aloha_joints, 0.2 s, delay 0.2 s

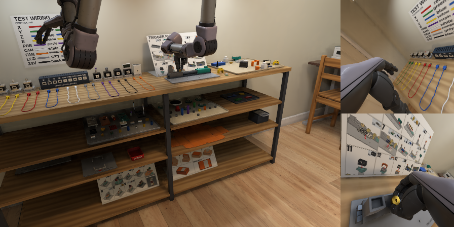R joints 1 2 89 -30 -72 63, 456 -371 911, 0 1 -100, 53 -85 -1, 19, tips 14 30 124, 22 64 125, 5 63 124, -11 40 62, -27 38 56. L joints 10 16 130 155 106 -144, 472 334 1140, 12 23 -97, -62 -74 -25, 96, tips 15 12 123, 26 -105 124, 5 -106 125, -16 -106 122, -40 -102 103. Torso joints 701. Base. Camera -724 543 1236, 75 -53 -39, -59 -81 -5
[0.178, 0.286, 2.272, 2.703, 1.850, -2.505, 1.00, 0.015, 0.012, 0.123, 0.026, -0.105, 0.124, 0.005, -0.106, 0.125, -0.016, -0.106, 0.122, -0.040, -0.102, 0.103, 0.024, 0.043, 1.557, -0.516, -1.253, 1.108, 0.20, 0.014, 0.030, 0.124, 0.022, 0.064, 0.125, 0.005, 0.063, 0.124, -0.011, 0.040, 0.062, -0.027, 0.038, 0.056, 0.701, 0.000, 0.000, 0.000]

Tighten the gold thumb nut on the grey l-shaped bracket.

[0.179, 0.286, 2.271, 2.705, 1.851, -2.504, 1.00, 0.015, 0.012, 0.123, 0.026, -0.105, 0.124, 0.005, -0.106, 0.125, -0.016, -0.106, 0.122, -0.040, -0.102, 0.103, 0.276, -0.010, 1.229, -0.628, -1.680, 1.825, 0.05, 0.016, 0.039, 0.122, 0.022, 0.061, 0.124, 0.005, 0.060, 0.123, -0.011, 0.040, 0.058, -0.027, 0.038, 0.054, 0.701, 0.000, 0.000, 0.000]
